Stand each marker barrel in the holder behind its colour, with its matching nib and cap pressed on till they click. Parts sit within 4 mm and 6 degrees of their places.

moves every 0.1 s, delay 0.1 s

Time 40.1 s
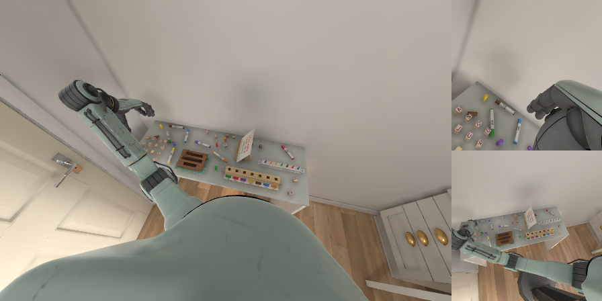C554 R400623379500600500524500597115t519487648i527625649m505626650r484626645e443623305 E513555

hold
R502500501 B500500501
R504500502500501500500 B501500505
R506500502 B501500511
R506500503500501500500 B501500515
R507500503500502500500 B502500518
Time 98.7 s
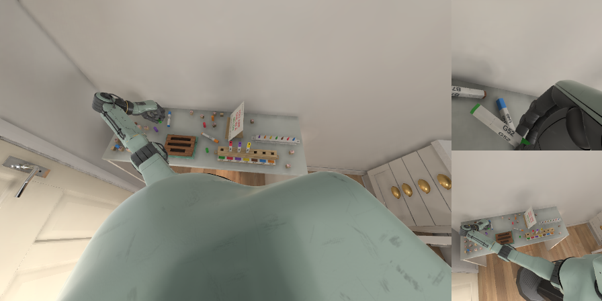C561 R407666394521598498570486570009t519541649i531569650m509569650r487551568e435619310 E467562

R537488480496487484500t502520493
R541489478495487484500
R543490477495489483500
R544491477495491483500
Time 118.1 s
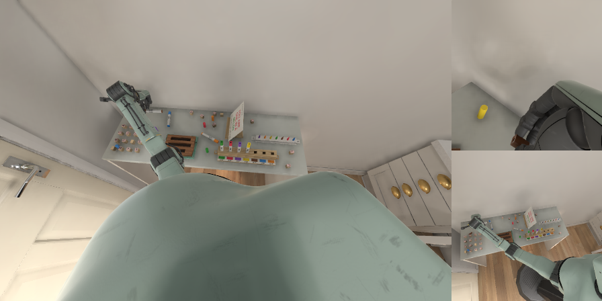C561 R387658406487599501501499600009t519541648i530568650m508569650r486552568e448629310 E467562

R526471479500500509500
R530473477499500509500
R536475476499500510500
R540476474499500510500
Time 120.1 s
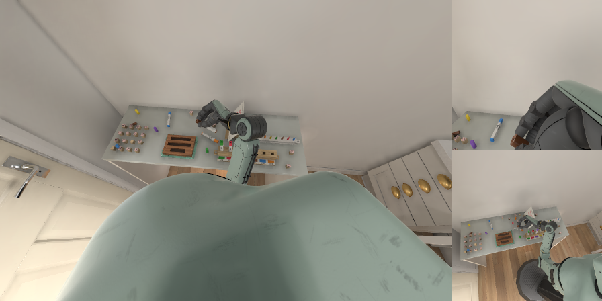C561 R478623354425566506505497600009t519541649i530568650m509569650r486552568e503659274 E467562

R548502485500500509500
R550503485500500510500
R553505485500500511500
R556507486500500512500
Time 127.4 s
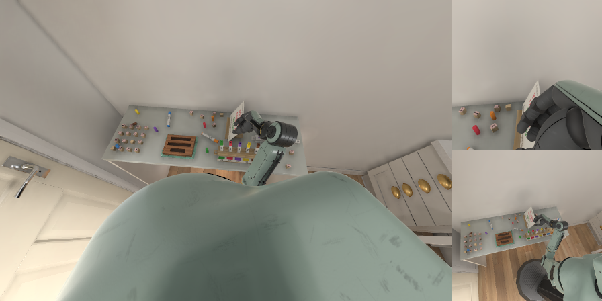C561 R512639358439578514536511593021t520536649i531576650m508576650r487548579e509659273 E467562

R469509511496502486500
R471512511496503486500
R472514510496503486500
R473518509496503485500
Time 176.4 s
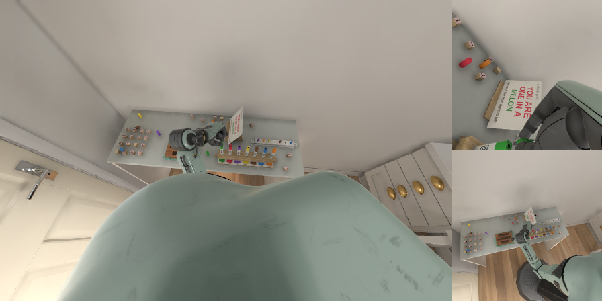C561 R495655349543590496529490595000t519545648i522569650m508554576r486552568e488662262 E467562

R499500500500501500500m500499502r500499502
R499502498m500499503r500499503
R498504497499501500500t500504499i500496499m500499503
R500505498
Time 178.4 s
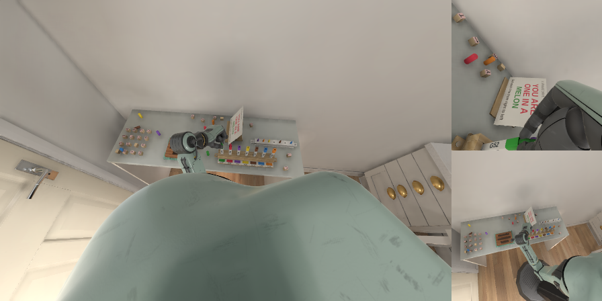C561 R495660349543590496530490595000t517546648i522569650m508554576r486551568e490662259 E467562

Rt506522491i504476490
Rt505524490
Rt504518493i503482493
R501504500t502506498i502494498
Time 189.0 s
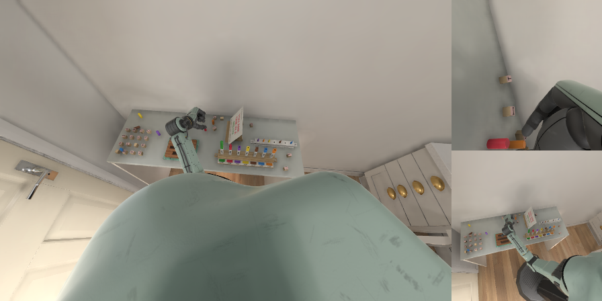C561 R468676393554581521476490597011t520535649i520578650m508552589r487548579e481658278 E467562

R500512500
R500514500501500500500
R500514500
R500512499t500501500i500498500
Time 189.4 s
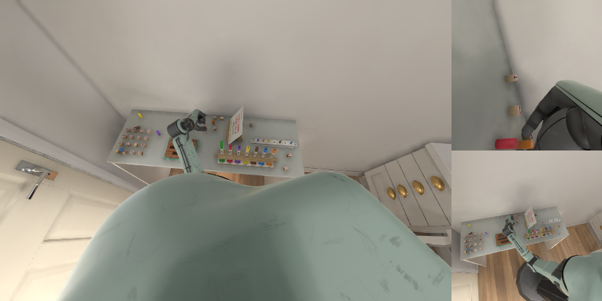C561 R468681393554582522477490597011t520535649i520578650m508552589r487548579e481658277 E467562

R500509500t500505500i501495500
R500507500i501495500
Rt500504500i501495500
Rt500504500i500496500
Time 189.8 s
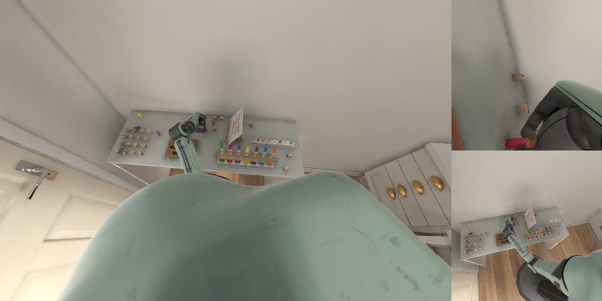C561 R468685393554582522476490597006t520538649i521573650m508552589r487548579e482659275 E467562

R500500500t500500499i500499500
Rt500504498i500495498m500500499r500500499
Rt501509497i502490496m500500496r500500496
Rt501512497i502489496
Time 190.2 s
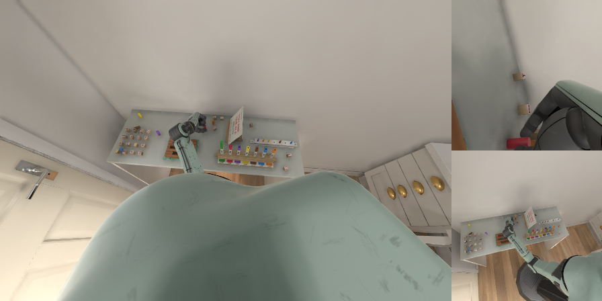C561 R468685393554582522476490597003t520540648i521571650m508552589r487548579e482659275 E467562

R501497500m500500496r500500496
R503485500500502500500m500500496r500500497
R506472499500505500500m500500496r500500497
R516462494500509500500m500500496r500501497
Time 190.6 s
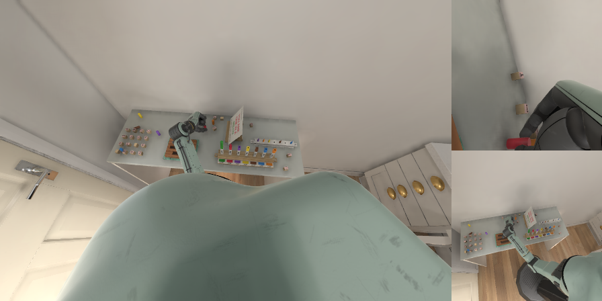C561 R469682393554582521478489597001t519541648i522569649m508553584r487548574e482659276 E467562

R527458486500513500500
R533459477499514500500t502511497m500500496r500501497
R535463469499513500500
R535467464499512499500m500501497r500501497
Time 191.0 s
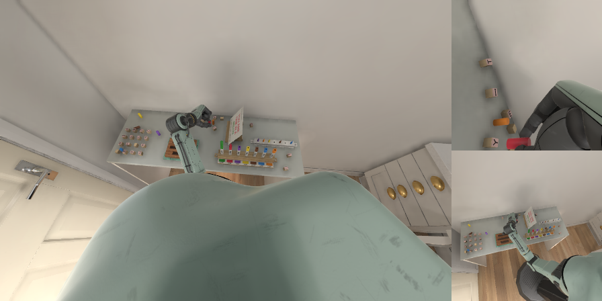C561 R479665387556582512494489599001t519541648i522569649m508553579r487550571e482658279 E467562

R534469460499511499500
R533472457499511499500
R531475455499511499500r500501499
R529477454499511499500
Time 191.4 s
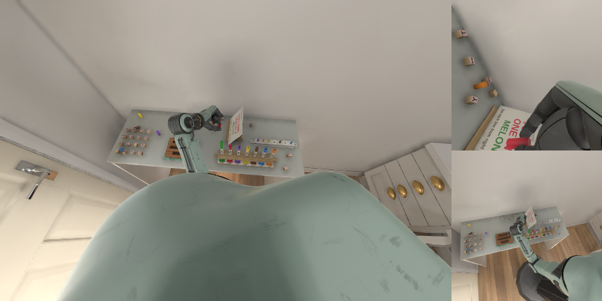C561 R494652369557582503510489599002t519541648i522569649m508554576r487550568e484659274 E467562

R527482454499511499500
R520495465499509499500
R512507479499507499500
R505507491499505499500
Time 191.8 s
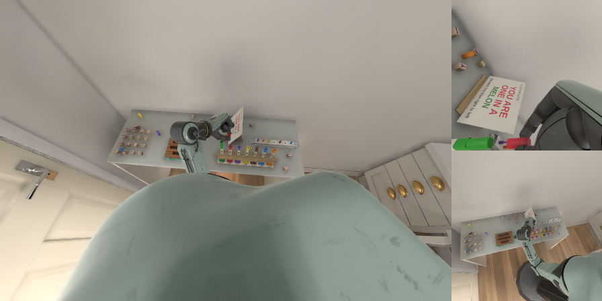C561 R505645351557582496524489597002t519541648i522569649m508554576r486551567e487661268 E467562

hold
hold
hold
R501503499499500500500
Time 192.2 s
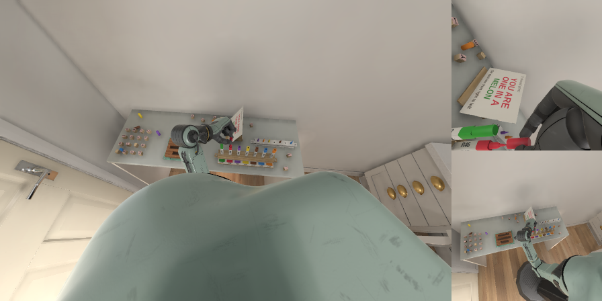C561 R506646348557582493528489595002t519541648i522569649m508554576r486551567e488661265 E467562

R501506498
R501508499
R500509500500500501500
R500508500
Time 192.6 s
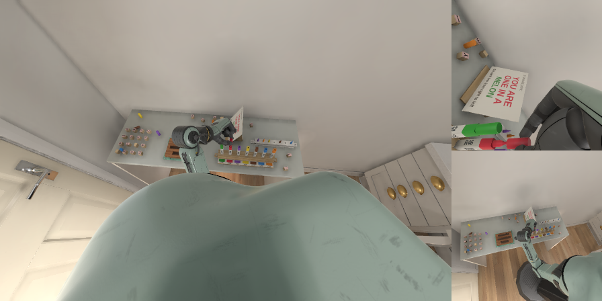C561 R506649348557582492528490596002t519541648i522569649m508554576r486551567e488662264 E467562

R500506500
R500507500
R500509500t502509498i501493498
R500508500t501503499i500498499
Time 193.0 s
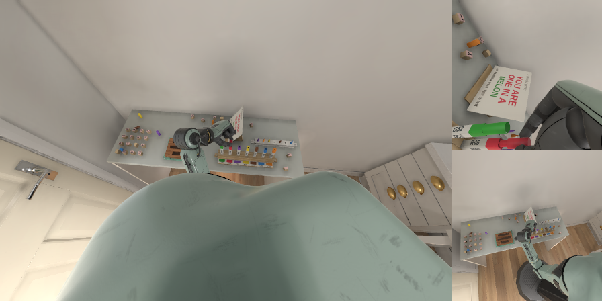C561 R506652348556582492528490596002t519541648i522569649m508554576r486551567e489662261 E467562

R500506500t500499500i500501500
hold
R500499500t500499500
R500493500t500499500i500501500
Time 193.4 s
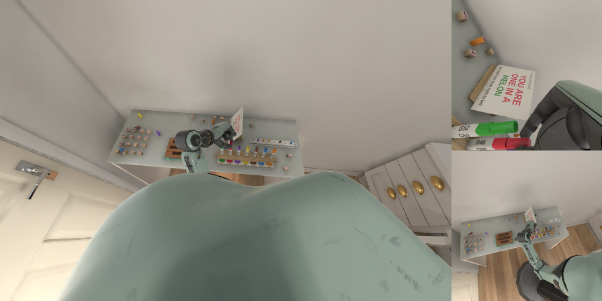C561 R506655348557582492528490596004t519539648i522571650m508554576r486551567e490662259 E467562

R500489499t500497500i500503500
R499488497t500497500i499503500
R497488494i499503500m500500502r500499503
R495492489i499503500m500499506r500497507
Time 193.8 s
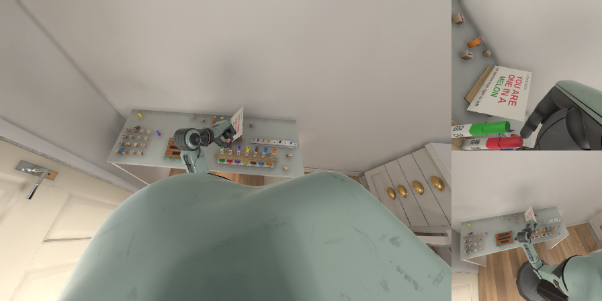C561 R506651347556582492528490596008t519536648i522573650m508554576r486551567e489662262 E467562

R493498486t500499500i499503500m500499504r500498509
R494502489m500499508r500499507
R497504494r500500505
R499506498m499500506
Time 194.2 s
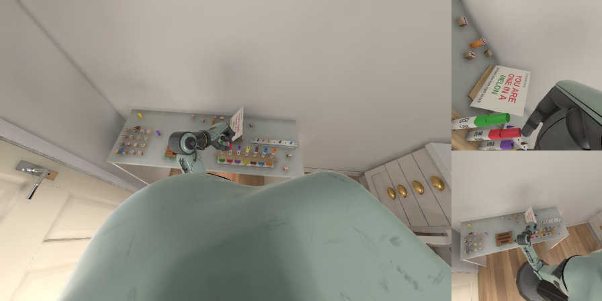C561 R504649342557582492528490596010t519535648i521577650m508552582r487549576e489662260 E467562

R500509499r500500502
R500512499i500500501m500500502
R500514500
hold
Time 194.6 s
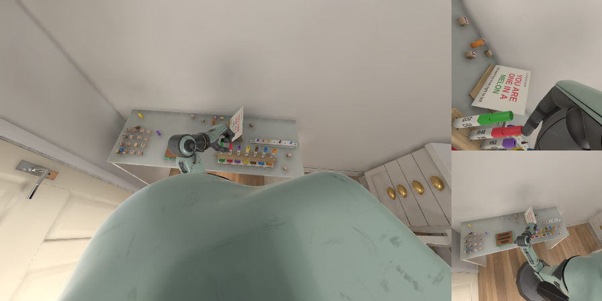C561 R503650342557582493528488595011t519535648i520579650m508552588r487549579e490663258 E467562

R501513501
Ri501495499
hold
Ri501494499
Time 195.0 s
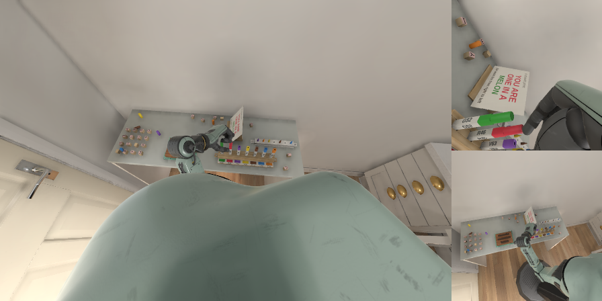C561 R503650343558582495528486595012t519535648i520581651m508552589r487549579e490663257 E467562

R501510501i501495500m500501501
R503498501495499501500i500498499
R507486503496498501500t501504500i501494499m500500499r500500499
R521483512498495501500t501509498i501491498m500499496r500500496
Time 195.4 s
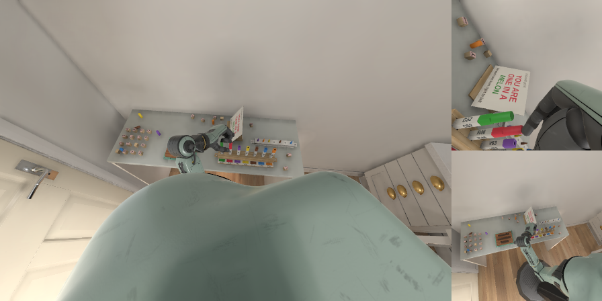C561 R503650342558582494527488596011t519535648i520578650m508553589r487549579e490662258 E467562

R534489518499493501500t502512497i502489497
R541498521499492500500t500498501i500503501m499500502r500500502
R543505523500492499500t499496501i499504501
R544511524501493499500t499493502i499507502m500501503
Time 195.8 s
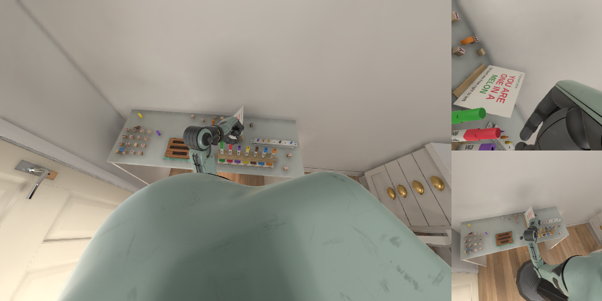C561 R516645349557582497518491598000t520544647i522570648m508552587r487549577e491662263 E467562

R545517524501493500500i499502501r500500501
R546522525501492500500
R545528524501492499500
R543533523501492499500
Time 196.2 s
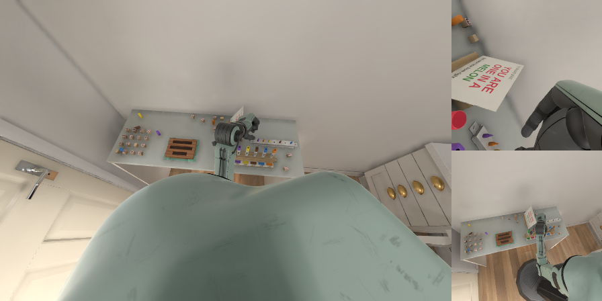C561 R536652360557582503508491599008t519537649i521576650m508552590r487549580e495662264 E467562

R538539521501493499500
R532541518501493499500
R521537511501494500500
R511528505502496500500
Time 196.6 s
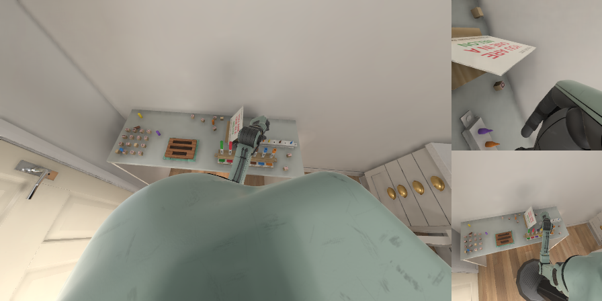C561 R553668369557582508497492600008t519537649i521576650m508553590r487549580e498662263 E467562

R503516502
hold
hold
hold
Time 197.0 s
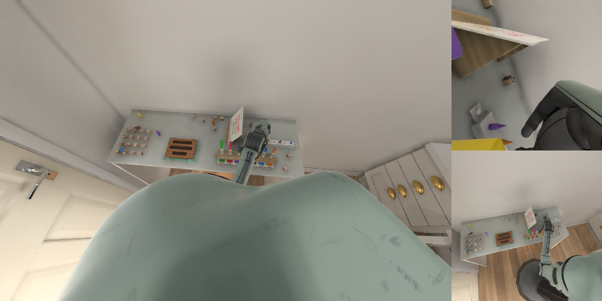C561 R556676370557582512494490599008t519537649i521576650m508553590r487549580e498662260 E467562

R500504500
R500508500
R500512501
R500514501
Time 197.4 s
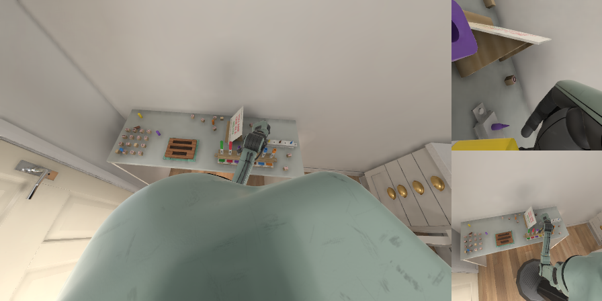C561 R556678370557582512494490599008t519537649i521576650m508553590r487549580e498662260 E467562

R499514500
R499512499t500502500i500498500
R500510500t500505500i501494500
R500507500t500505500
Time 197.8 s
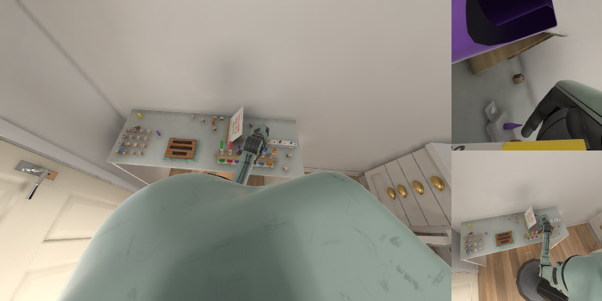C561 R555684370557581512493490599008t519537649i521575650m508553590r487549580e497662258 E467562

R500503500t500505500i501494500
Rt500501500i500499500
Rt501504499i501496499m500500499r500500499
Rt501507497i501494497m500500496r500500496
